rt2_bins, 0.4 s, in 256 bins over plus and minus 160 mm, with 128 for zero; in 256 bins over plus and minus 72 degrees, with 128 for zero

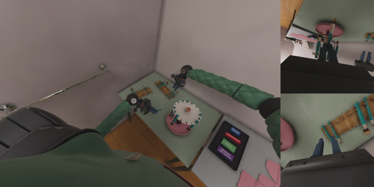R 842 -42 893, -10 17 -98, 84 54 0, 25. L 509 59 917, 16 -82 -54, 98 19 1, 8. Base. Camera 134 31 1566, 59 25 -77, 38 -92 0

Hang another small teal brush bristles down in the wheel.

0 183 189 97 115 120 146 197 85 56 136 95 121 159 240 128 128 128
